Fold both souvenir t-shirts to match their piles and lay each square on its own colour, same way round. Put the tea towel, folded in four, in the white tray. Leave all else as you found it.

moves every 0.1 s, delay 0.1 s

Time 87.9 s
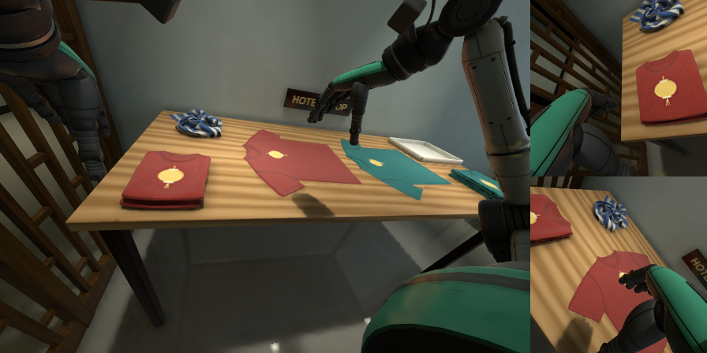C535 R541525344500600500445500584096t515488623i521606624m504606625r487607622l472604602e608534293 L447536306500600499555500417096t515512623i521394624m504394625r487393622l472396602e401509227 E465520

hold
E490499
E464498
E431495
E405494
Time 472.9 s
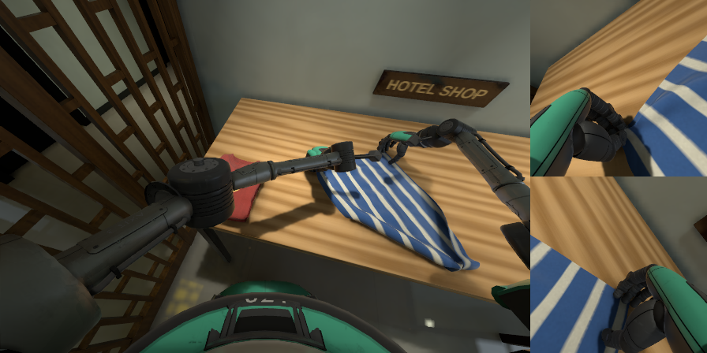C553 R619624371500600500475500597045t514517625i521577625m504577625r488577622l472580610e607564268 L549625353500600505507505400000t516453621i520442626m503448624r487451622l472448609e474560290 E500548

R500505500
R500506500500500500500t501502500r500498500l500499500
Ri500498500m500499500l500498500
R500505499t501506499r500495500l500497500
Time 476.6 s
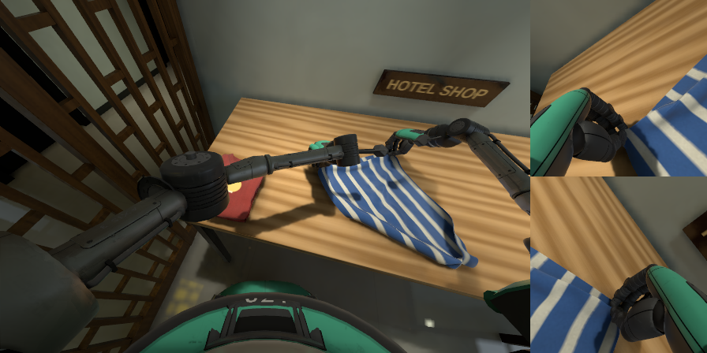C553 R619616368499600506476494597000t517547620i520559625m504557623r488555622l472558610e613563260 L549616353500600507503507400000t516453621i520442626m503448624r487451622l472448609e471558293 E500548

R501475495504502502500t502517492r500499500 L500475500503503500500
R501475495504502502500m500494498 L500476500503503500500
R501475495505503501500i500484494 L501475501504503500500e494489507
R502475494505503501500l500499500 L500475501505502500500
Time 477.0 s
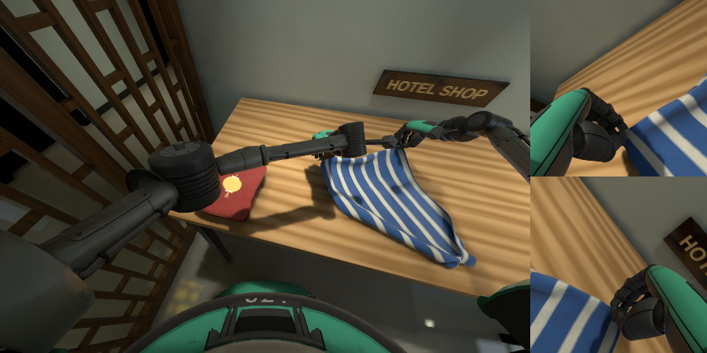C553 R619606366498599512480487597000t517548620i520560625m504557624r488555622l472557610e617559254 L549605353500599512498512401000t516453621i520442626m503448624r487451622l473449609e467555296 E500548

R503475493505503501500i500483494m501494498r500499500 L500475500506502500500
R502476493505503501500t502517491m501494498l500499500 L500476500506503500500
R502481495504502501500t501518491l500499500 L500480501505502500500
R501486497503502501500r500499500 L500486501504501500500
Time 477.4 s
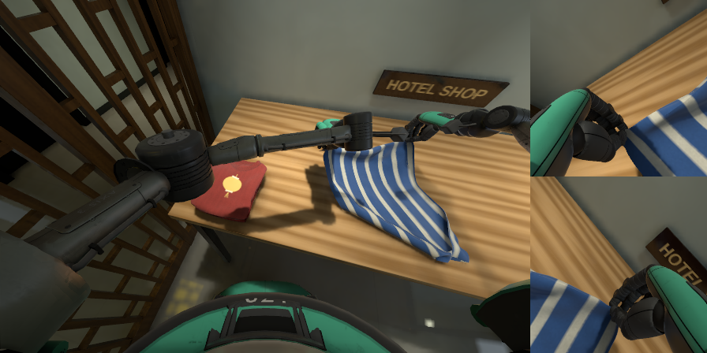C553 R620596364497598520484480597000t518548620i522559625m504555624r488554622l472556610e622554248 L549595354501598520495520402000t516453621i520442626m503448624r487451622l473449609e464552298 E500548

R500493498i498482493m500494497l500499500 L500493501502501500500
hold
Rr500499500
Rt502519490l501499500
hold
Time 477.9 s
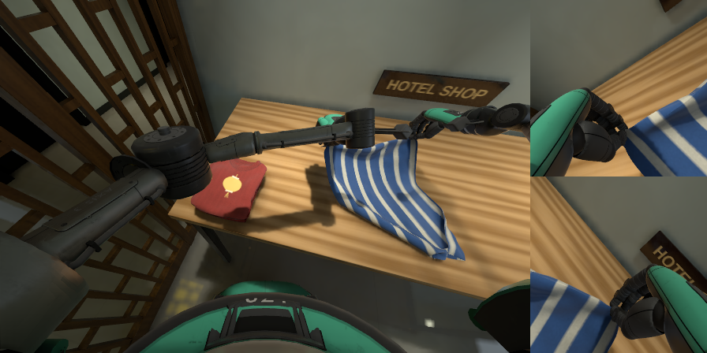C553 R620594363497598521485479597000t517548621i520559626m503555624r488552622l473554610e622553246 L549594354501598522494522403000t516453621i520442626m503448624r487451622l473449609e464551298 E500548

hold
R500498500 L500499500
R501492499501501500500 L500493500502501500500
R501484497503502501500 L500484501504502500500
R501475495506502501500e509479487 L499475502505502499500e494488505
R502467495507503501500e510470485 L500468503507503499500e493480507
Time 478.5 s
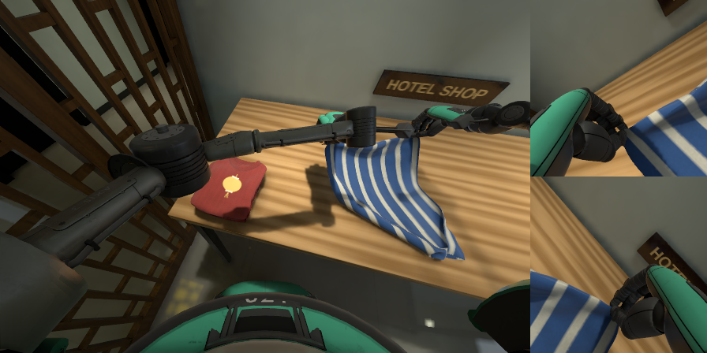C553 R621590363496597524487476596000t517548621i520559626m503555624r488552622l473554610e624548243 L550589355502597525492525404000t515453621i520442626m503448624r487451622l473449609e462548299 E500548

R502464495508504501500e509463485 L500465504508504499500e492475508
R502464496508504501500e508452486 L500465506508504499500e492478506
R501465497508504501500e504436490 L500465507508504499500e493483505
R501464497508504501500e498435492 L501465507508504499500e494484504
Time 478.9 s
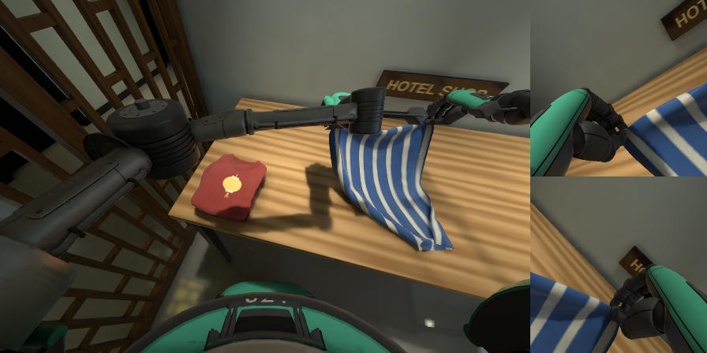C553 R622574362497593536493464593000t517548621i520559626m503555624r488552622l473554610e627527238 L550575358505593536488536408000t515453621i520442626m503447624r487451622l473449609e459540302 E500548

R500465497508504500500e494448493 L501465508508504499500
R502463498508505500500 L501465508508505498500
R502465498508504500500e495476490 L501465508508505498500e493479503
R502466498509504500500e498490488 L502466509508505498500e494476502
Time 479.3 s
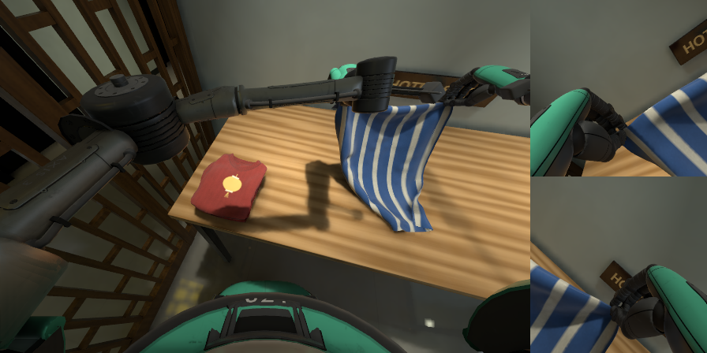C553 R622559361499588547499453588000t517548621i520559626m503555624r488552622l473554610e625509234 L551560361510588546483547413000t515453621i520442626m503447624r487451622l473449609e456532303 E500548

R502466499509505500500 L502466511509505498500e495481501
R502466501508505500500 L503467512509505498500e494487500
R502467502508505500500 L503467513508505498500
R503468502509506500500 L502467514508505497500
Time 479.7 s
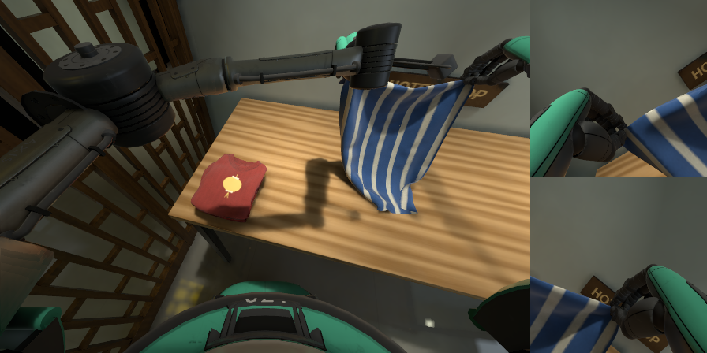C553 R623544361503582558504442582000t517548620i520559626m503555624r488552622l473554610e625511230 L552545366515581556478558422000t515452621i520442626m503447624r487451622l473449609e455525303 E500548

R502468503509505499500 L502468515508505497500
R501468503508505499500 L502468515509505497500
R501468503508505499500 L503468514508504497500t504479489e500487499
R501467503508504499500 L503468514508504497500e498478497
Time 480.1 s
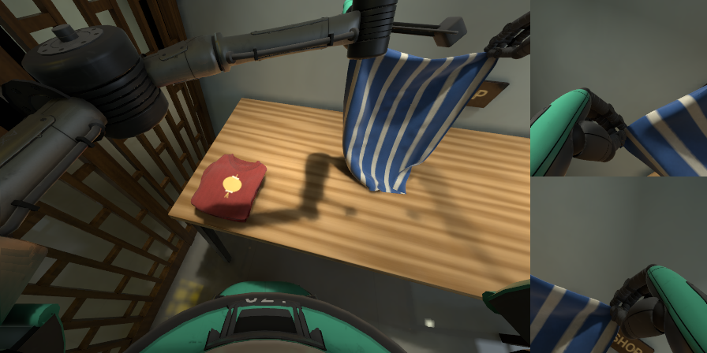C553 R624531362508574567510433573000t517548620i520559626m503555624r488552622l473554610e626516228 L553531373523574564475568431000t515452621i520442626m503447624r487451622l473449609e454522303 E500548

R501468504508504498500 L503467514508504497500e500480497
R502468505508504498500 L502467515508504496500e502487498
R501468506508504499500 L503469515507504496500i499521491
R501469507508504499500 L503469515507504497500
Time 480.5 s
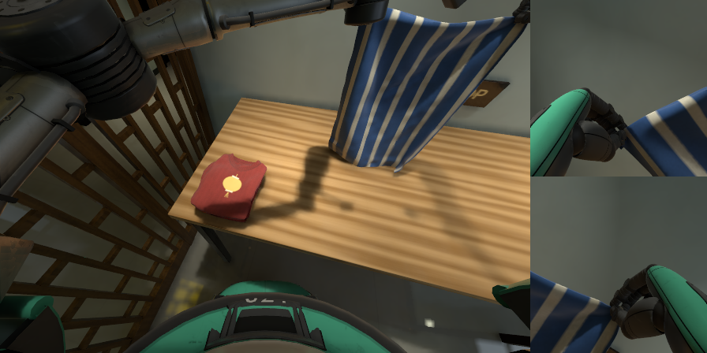C553 R625517365514566574512425564000t517548620i520559626m503555624r488552622l473554610e627520231 L555517380530565570475576440000t515452621i520442626m503447624r487451622l473449609e455515302 E500548

R501475506506503498500 L502475512506503498500
R501482504504502499500 L501482508504502498500
R500489502 L501490504
R500496500502501500500 L500496501501501499500
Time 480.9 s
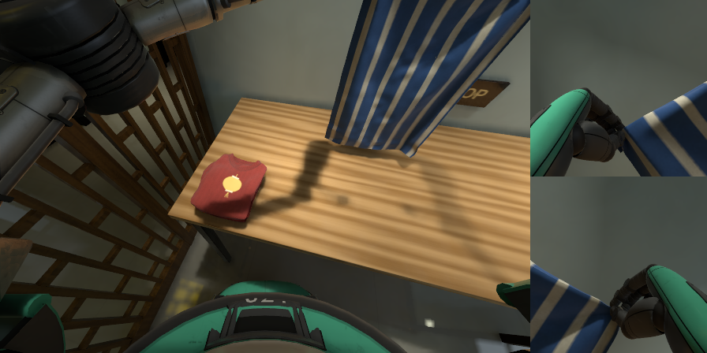C553 R626507367518560578514420558000t517548620i520559626m503555624r488552622l473554610e627525235 L556508384534560573475580446000t513452621i517441626m503447624r487451622l473449609e457513301 E500548

hold
hold
R500499500
R499499500
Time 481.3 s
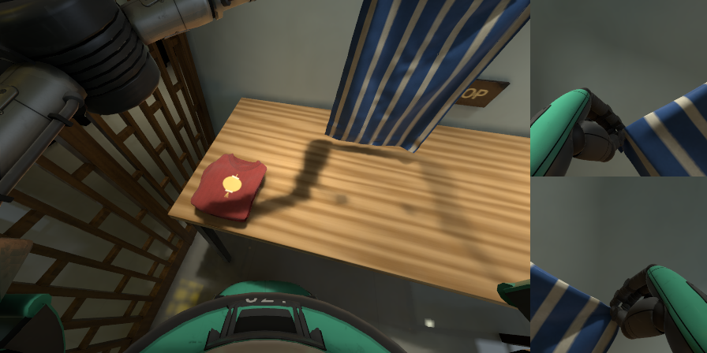C553 R626507367518559579514419557000t517548620i520559626m503555624r488552622l473554610e627524235 L556507384535559573475581447000t513452621i517441626m503447624r487451622l473449609e456514301 E500548

R498499501 L498500500
R497499501 L496499501500499500500 B500498499
R495500502 L495499502 B499497498
R494500503500499500500 L495500501 B499496497
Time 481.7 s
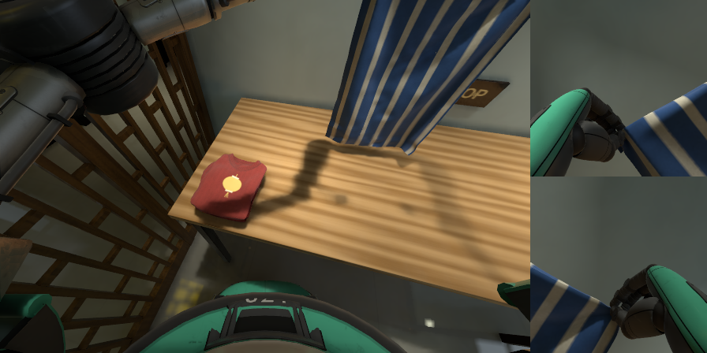C553 R625506367518559579514419557000t517548620i520559626m503555624r488552622l473554610e628526236 L555507385535559573475581447000t513452621i517441626m503447624r487451622l473449609e456514301 E500548

R493500503 L493500501 B499495497
R490499504500499500500 L489499503500499500500 B499494496
R488500506 L487500504 B498493496
R486500506500499500500 L486500503500499500500e489497501 B498492495
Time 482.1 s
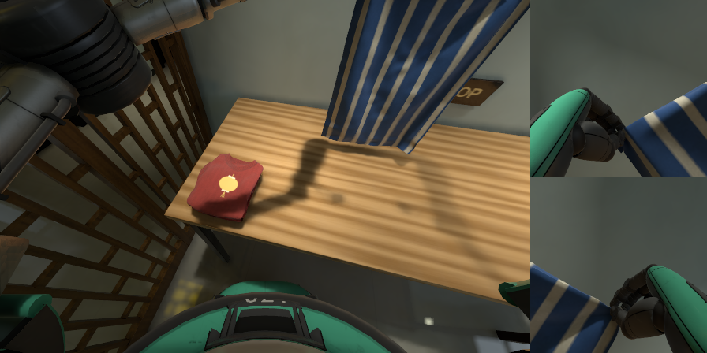C553 R621506369517559579513419557000t517548620i520559626m503555624r488552622l473554610e628530240 L551507386534559573476581446000t513452621i517441626m503447624r487451622l473449609e452514302 E500548

R485499506 L484499503 B498491495
R484499507500499500500 L484499503500499500500 B497490494
R482500508500498500500 L481500505500498500500 B497489493
R481500508 L480500505 B497489492
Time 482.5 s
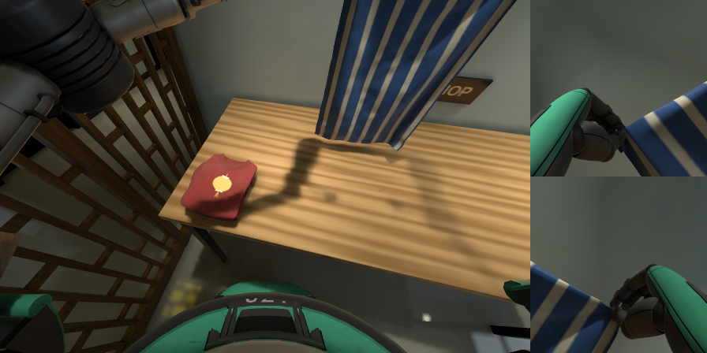C553 R614507372516559579512419558000t517548620i520559626m503555624r488552622l473554610e626535247 L545507388533559574477581446000t513452621i517441626m503447624r487451622l473449609e447514303 E500548

R480500509500498499500 L479499505500499501500 B497488492
R478500510 L476500506500498500500 B497487492
R477499509500498500500 L475499505500498500500e482497499 B497486491
R476499510 L475500506500498500500 B496486491
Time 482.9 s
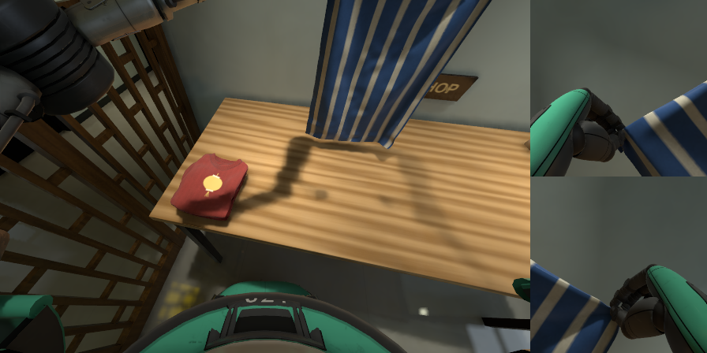C553 R606507376514559580510419558000t517548620i520559626m503555624r488552622l473554610e624540255 L535507390531559575478581446000t513452621i517441626m503447624r487451622l473449609e439514303 E500548

R475499510500498500500 L474499505500498500500 B496485491
R473499509500498500500 L473499504500498500500 B496484490
R472500510500498500500 L472499505500498500500 B496484489
R473500510501498500500 L472500506500498500500 B496484489
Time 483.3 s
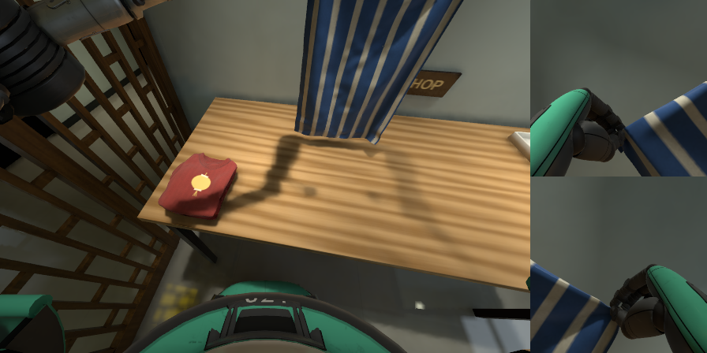C553 R594506381512559580509419559000t517548620i520559626m503555624r488552622l473554610e619544264 L523507392528559576480581445000t513452621i517441626m503447624r487451622l473449609e431515302 E500548

R472500510501498500500 L471500505500498500500e480498495 B496484490
R471499510500498500500 L470499505500498500500 B496483490
R470499510500498500500 L470498505500498500500 B496483489
R470499510500497500500 L470500505500498500500 B495483489
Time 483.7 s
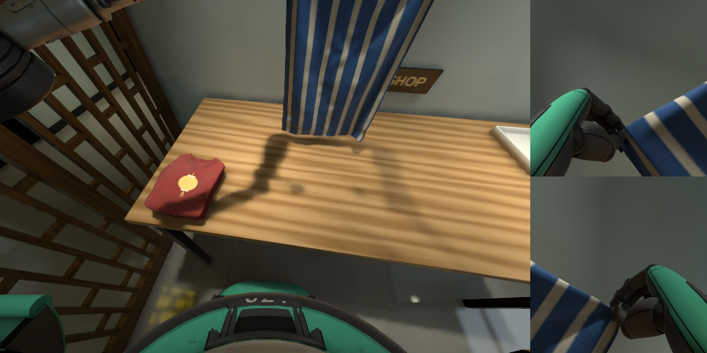C553 R582507385510559580507419559000t517548620i520559626m503555624r488552622l473554610e613547272 L511507395526558577481581445000t513452621i517441626m503447624r487451622l473449609e423515299 E500548

R471500510 L470500504500498500500 B495483489
R471499508500498500500 L469499504500498500500 B496483489
R471499508501498500500 L470499504500498500500e482499492 B496483489
R471500509500497500500 L470500504500497500500e482499491 B496483490
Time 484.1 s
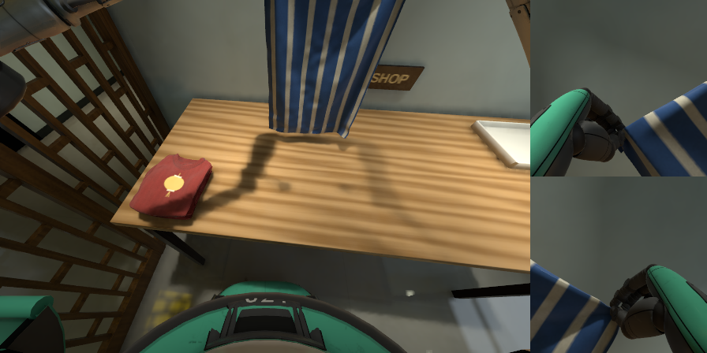C553 R570506390507559580505419559000t517548620i520559626m503555624r488552622l473554610e606548280 L498507397524559577483581444000t513452621i517441626m503447624r487451622l473449609e414516297 E500548

R471500508 L471499503e484499492 B496484490
R472499507500498500500 L472499502500498500500 B496484489
R472500507501498500500 L471500502500498500500 B496484490
R473499507501498500500e486498512 L473500502500498500500 B496485491
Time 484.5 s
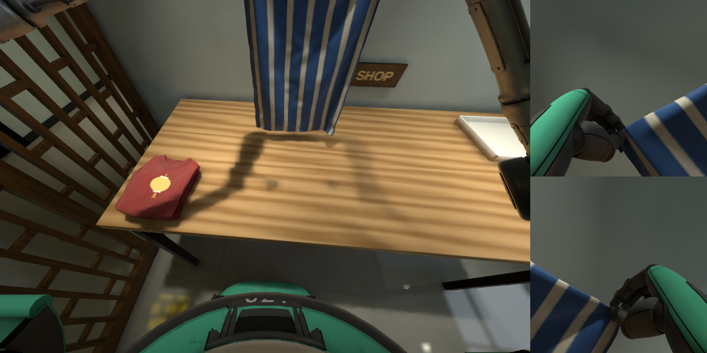C553 R557506393504559581503419559000t517548620i520559626m503555624r488552622l473554610e599548286 L486507398521558578485581443000t513452621i517441626m503447624r487451622l473449609e407517293 E500548

R474500507500498500500 L475500502500498501500 B496486491
R476499506500498500500 L474500502 B496486491
R476498505 L475498502500498500500 B497486491
R478499505500498500500 L478499501e490497492 B497487492
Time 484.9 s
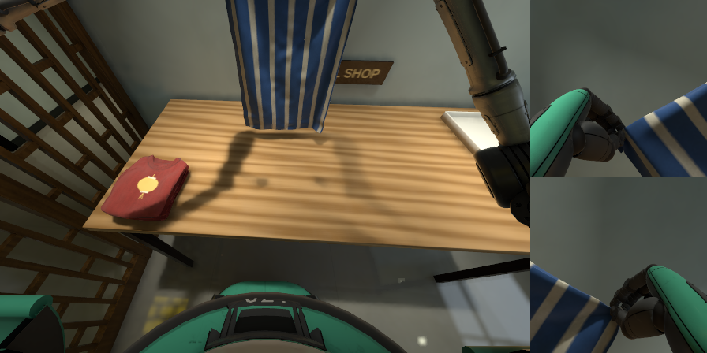C553 R546506396502559581501419559000t517548620i520559626m503555624r488552622l473554610e593547291 L474507399519559579486581443000t513452621i517441626m503447624r487451622l473449609e402517289 E500548

R479500505 L480500501500498500500 B497488492
R481500504500499500500 L480499501 B497489493
R481501503500499500500 L482501500500499500500 B498490494
R483499504 L482499501500499500500 B498491494
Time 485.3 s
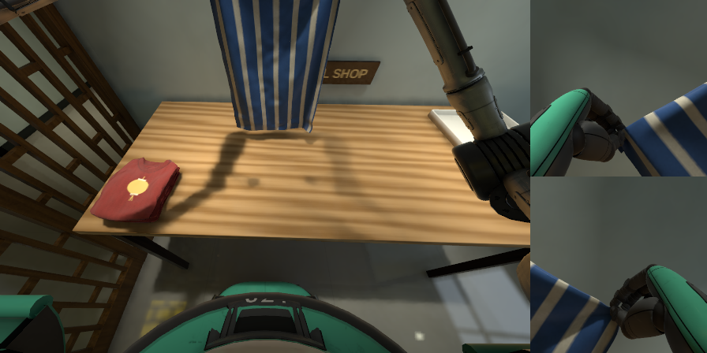C553 R538507399500559581500419559000t517548620i520559626m503555624r488552622l473554610e587547295 L466508400517559579487581443000t513452621i517441626m503447624r487451622l473449609e398518287 E500548

R485499504500499500500 L485500501500499500500 B498492494
R487499502 L487499500500499500500 B498493495
R489499501501499500500 L489499499 B498494496
R490500501 L491499499500499500500 B498494497
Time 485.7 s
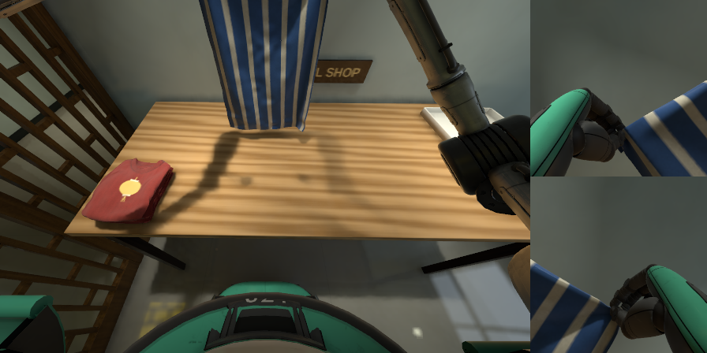C553 R531507400500559581499419559000t517548620i520559626m503555624r488552622l473554610e582546296 L460508400516559579488581443000t513452621i517441626m503447624r487451622l473449609e395518284 E500548

R492500501500499500500 L492500500 B499495498
R495499501 L494499500 B500497498
R497500501 L496500501
R497500501
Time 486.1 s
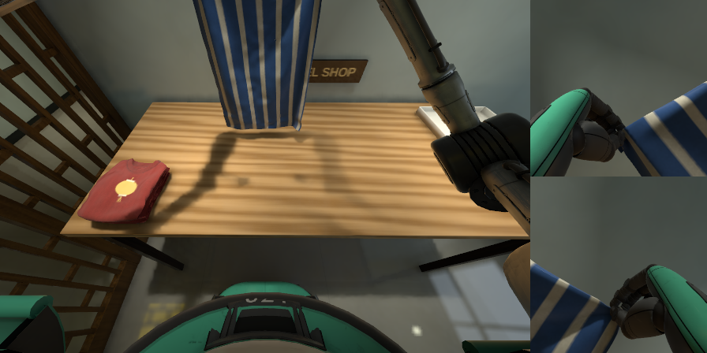C553 R529507401499559581499419559000t517548620i520559626m503555624r488552622l473554610e580546297 L457508400515559580489581442000t513452621i517441626m503447624r487451622l473449609e394519284 E500548

hold
hold
hold
hold
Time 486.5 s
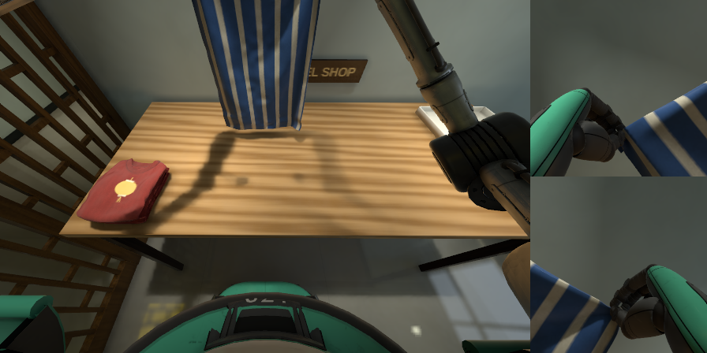C553 R528507401499559581499419559000t517548620i520559626m503555624r488552622l473554610e580546297 L456508400515559579489581442000t513452621i517441626m503447624r487451622l473449609e394519284 E500548

hold
hold
hold
hold
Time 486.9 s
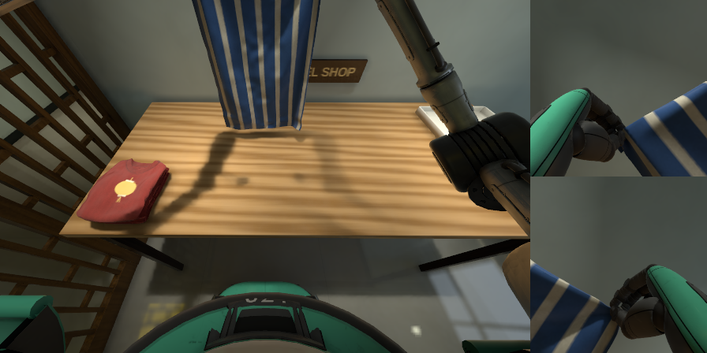C553 R528507401499559581499419559000t517548620i520559626m503555624r488552622l473554610e580546297 L456508400515559579489581442000t513452621i517441626m503447624r487451622l473449609e394519283 E500548

hold
hold
hold
hold
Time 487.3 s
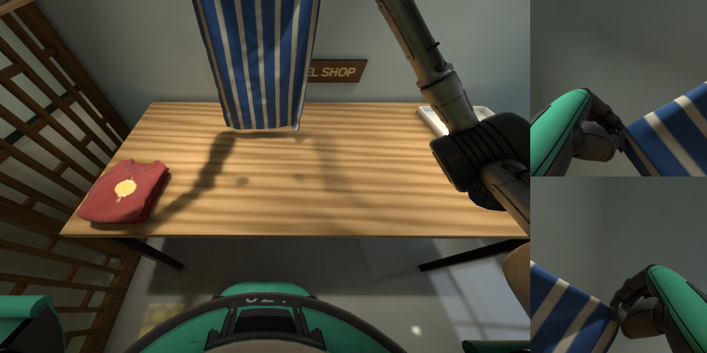C553 R528507401499559581499419559000t517548620i520559626m503555624r488552622l473554610e580546297 L457508400515559579489581442000t513452621i517441626m503447624r487451622l473449609e394519284 E500548

hold
hold
hold
hold
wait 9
